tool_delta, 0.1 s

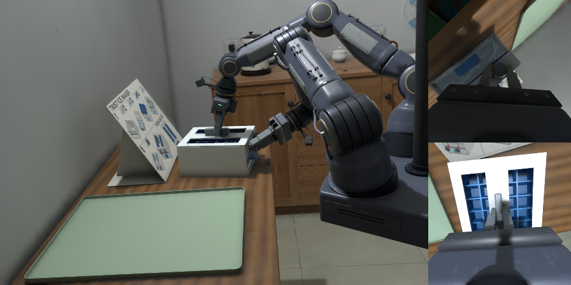R -38 487 1603, -27 96 6, 23 0 97, 13. L 78 524 1530, -89 41 -21, -17 -71 -68, 31. Base. Camera 612, -3 31 95, 100 10 0

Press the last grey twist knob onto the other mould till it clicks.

R485499509501498497487 L490501513499498499469 B500500500
